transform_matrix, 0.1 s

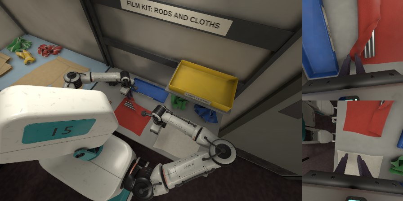R 337 -176 112, -1 0 -100, 100 -1 -1, 37. L 523 150 13, 0 1 -100, -100 1 0, 17. Base. Camera 77 -259 973, 44 22 -87, 43 -90 -1
right matrix: 0.015 1.000 -0.005 0.337 1.000 -0.015 -0.005 -0.176 -0.005 -0.005 -1.000 0.112; gripper: 0.037
left matrix: -0.014 -1.000 0.002 0.523 -1.000 0.014 0.005 0.150 -0.005 -0.002 -1.000 0.013; gripper: 0.017
base: 0.000 0.000 0.000

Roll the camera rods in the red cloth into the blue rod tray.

right matrix: 0.015 1.000 -0.006 0.338 1.000 -0.015 -0.005 -0.176 -0.005 -0.006 -1.000 0.112
left matrix: -0.014 -1.000 0.002 0.522 -1.000 0.014 0.005 0.151 -0.005 -0.002 -1.000 0.009; gripper: 0.012
